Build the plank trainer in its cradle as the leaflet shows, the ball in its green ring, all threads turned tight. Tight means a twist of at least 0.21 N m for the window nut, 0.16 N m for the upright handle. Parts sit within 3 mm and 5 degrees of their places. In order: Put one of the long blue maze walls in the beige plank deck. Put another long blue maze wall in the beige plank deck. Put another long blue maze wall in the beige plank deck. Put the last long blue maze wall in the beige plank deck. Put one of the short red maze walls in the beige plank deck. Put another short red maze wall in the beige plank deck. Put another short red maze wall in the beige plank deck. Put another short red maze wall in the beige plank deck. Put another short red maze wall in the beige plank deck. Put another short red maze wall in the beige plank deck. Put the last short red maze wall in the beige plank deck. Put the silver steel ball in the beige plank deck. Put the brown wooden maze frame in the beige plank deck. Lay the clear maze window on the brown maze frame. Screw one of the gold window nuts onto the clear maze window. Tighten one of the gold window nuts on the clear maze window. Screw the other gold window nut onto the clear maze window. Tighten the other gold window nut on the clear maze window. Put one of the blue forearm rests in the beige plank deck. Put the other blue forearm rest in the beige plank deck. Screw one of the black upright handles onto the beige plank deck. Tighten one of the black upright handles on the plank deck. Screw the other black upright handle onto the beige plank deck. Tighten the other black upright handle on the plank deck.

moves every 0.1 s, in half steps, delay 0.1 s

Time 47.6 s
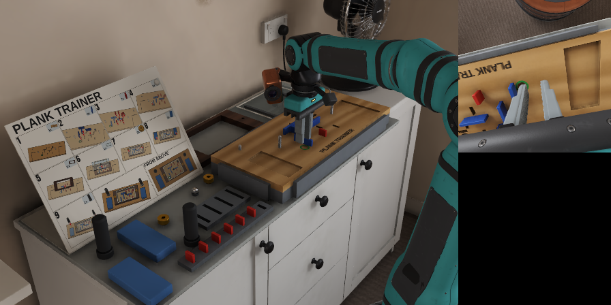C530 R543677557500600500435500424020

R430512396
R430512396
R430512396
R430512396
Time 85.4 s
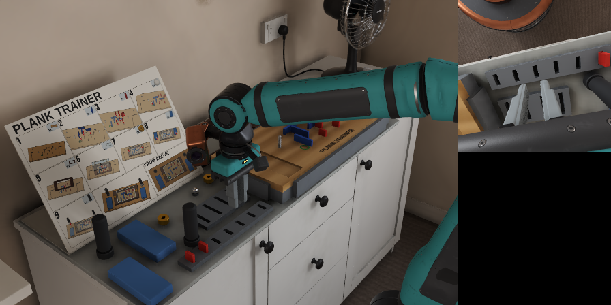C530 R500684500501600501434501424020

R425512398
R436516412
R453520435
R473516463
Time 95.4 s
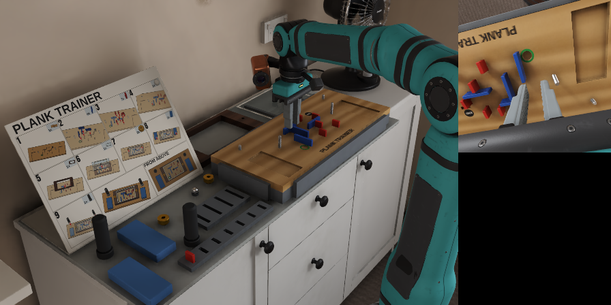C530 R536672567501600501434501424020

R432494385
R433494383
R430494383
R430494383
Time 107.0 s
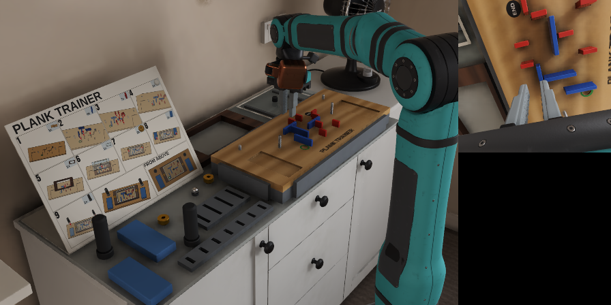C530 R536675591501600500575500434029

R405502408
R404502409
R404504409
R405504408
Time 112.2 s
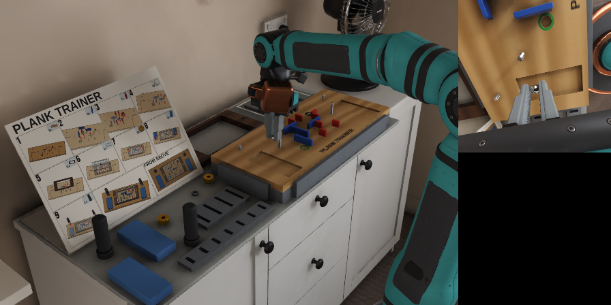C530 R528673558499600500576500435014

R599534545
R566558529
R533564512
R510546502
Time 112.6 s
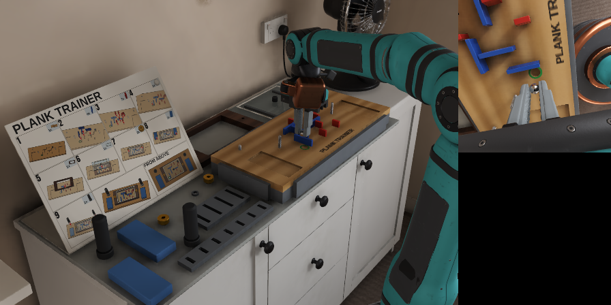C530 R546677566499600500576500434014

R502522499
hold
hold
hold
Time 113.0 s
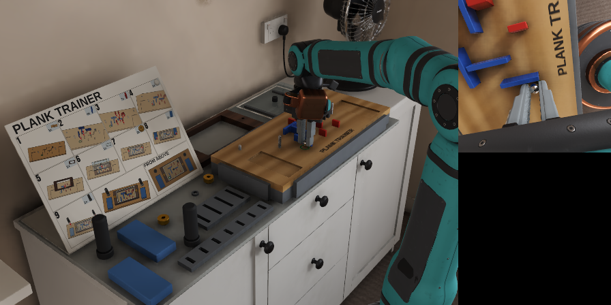C530 R547683567500600500575500434014

R500500500
R500506500
R499510499
R500512497
hold
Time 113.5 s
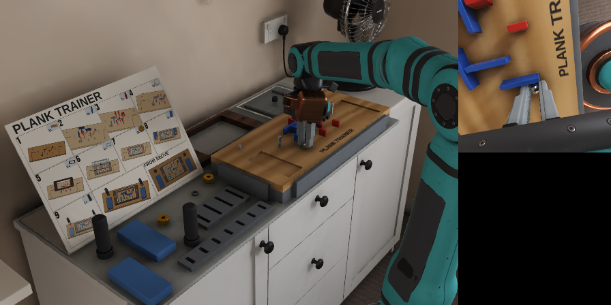C530 R547685567500600500575500434014

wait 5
R499500499
hold
hold
hold
R500500497501500501510
R500500497501500501508
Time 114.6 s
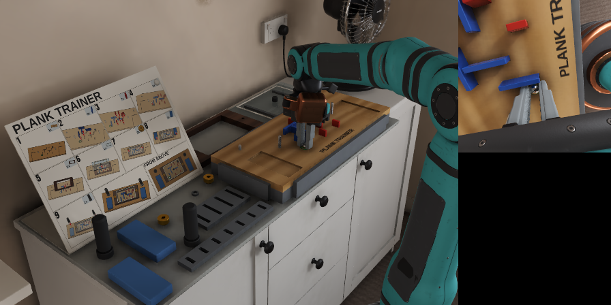C530 R547685567500600500575500434014

hold
hold
R500486500
R499458501
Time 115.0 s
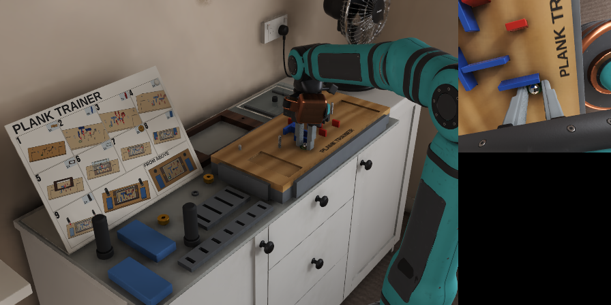C530 R547686566500600501575500434022

R482438510
R453442531
R421464553
R402488568
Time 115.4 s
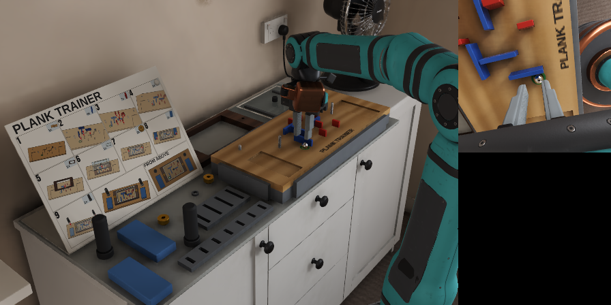C530 R542676570500600501575501434022

R394500571
R394508571
R392508572499500501496
R393510572
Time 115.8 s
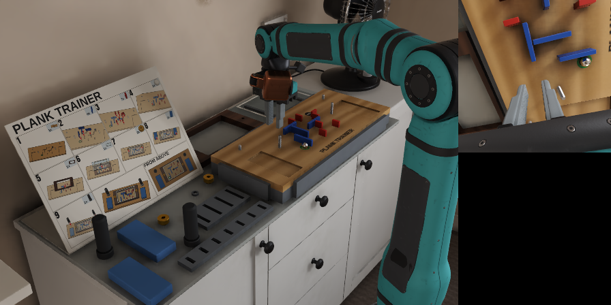C530 R526676581500600500575500434022

R401512566
R421518552501500502500
R445518534
hold
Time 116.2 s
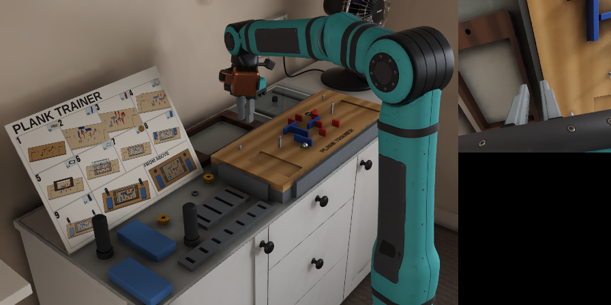C530 R507679594501600499575499434018

R491502505
hold
hold
R502520499
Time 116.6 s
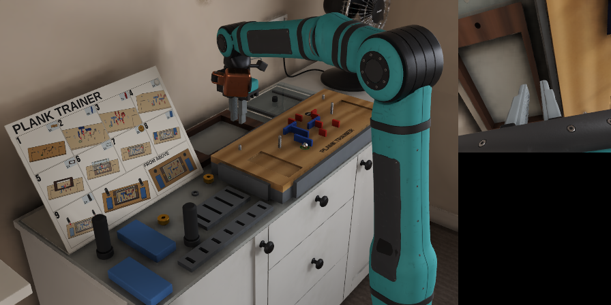C530 R504680596500600500575500434018

R502542499
R503564497
R504570499
R503566497
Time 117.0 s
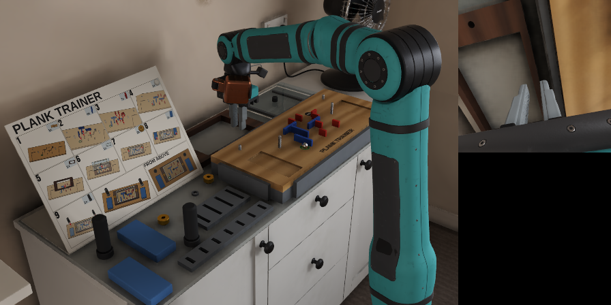C530 R504687596500600500575500434018

R502554499
R502532499
R502514499
hold
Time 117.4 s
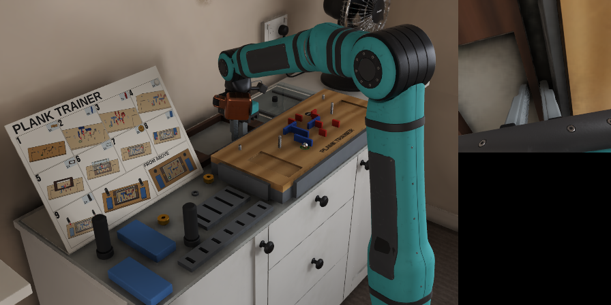C530 R504698596500600500575500434018

R502498499500500500482
hold
hold
hold
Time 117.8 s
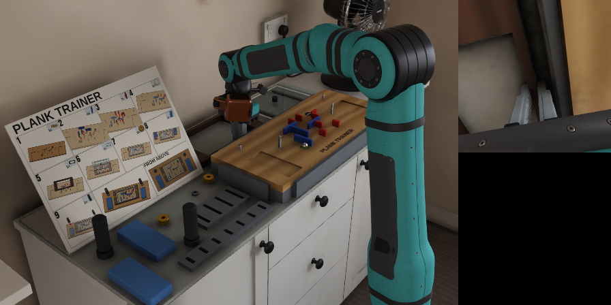C530 R504698596500600500575500434012

R500492500
R500466500
R503434497
R516400494
R535384491
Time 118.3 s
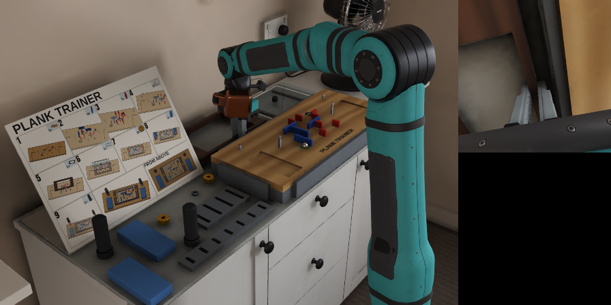C530 R504694596501600499575499434012

R568398486
R595424481
R618454475
R627472474
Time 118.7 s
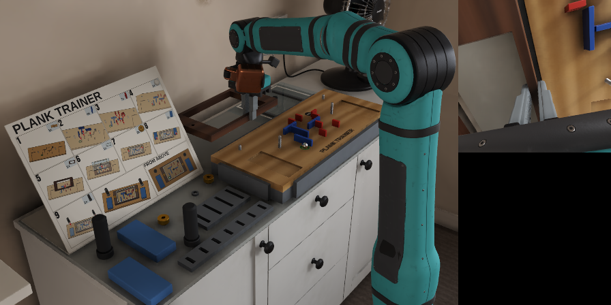C530 R514676594500600500576500435012

R632482474
R633484473
R632484472
R634484471
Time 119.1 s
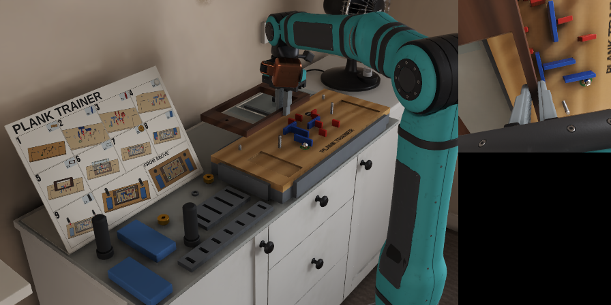C530 R541672589500600500576500435012

R632486472
R628490474
R596510479
R561532487
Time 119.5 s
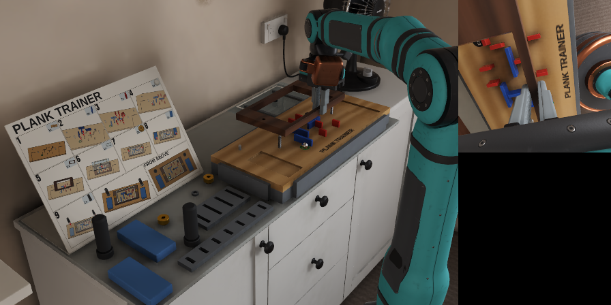C530 R564670584499600500576500435012

R526532494
hold
hold
hold
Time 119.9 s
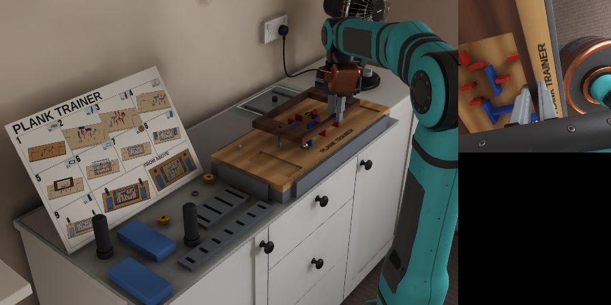C530 R569675583500600500575499434012

R500498497
R500502497
R499506496501500502500
R499510496
R499510496
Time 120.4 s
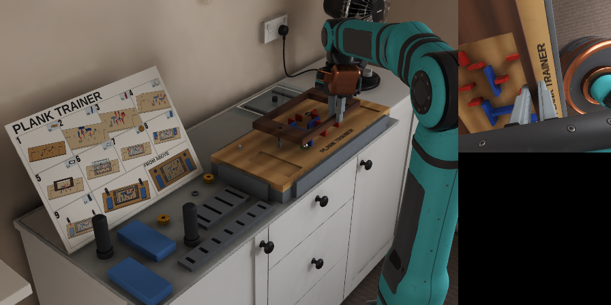C530 R569676583500600500575500434012

R500510497
R499510499
R499510498
R499510498
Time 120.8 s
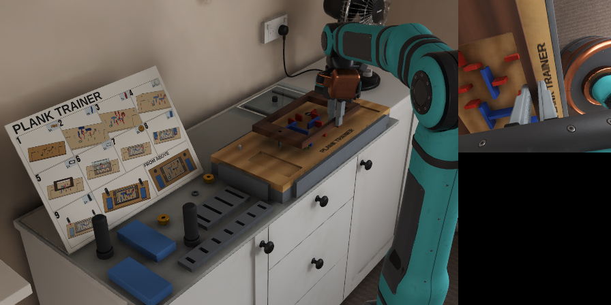C530 R569678583500600500575500434012

R500510497
R500510497
R500510497
R499510499
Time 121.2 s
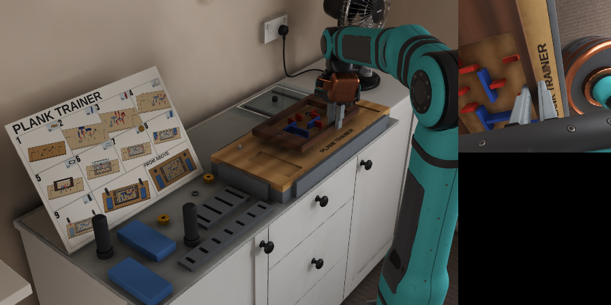C530 R569680583500600500575500434012

R499510499
R502510499
R502510499
R502510499
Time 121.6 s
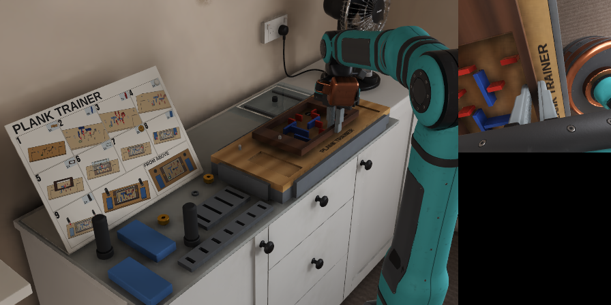C530 R569683583500600500575500434012

R499510498
R499508498
hold
hold
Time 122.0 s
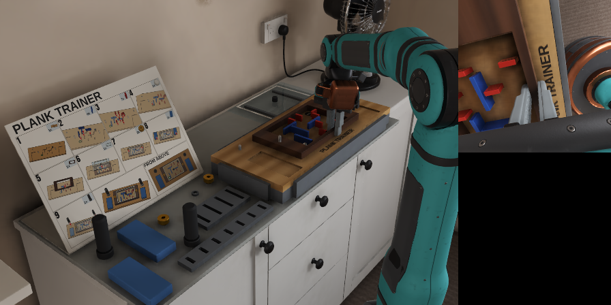C530 R569685583500600500575500434012

R500496497
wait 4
R500498500500500500510
R500498500500500500507
hold
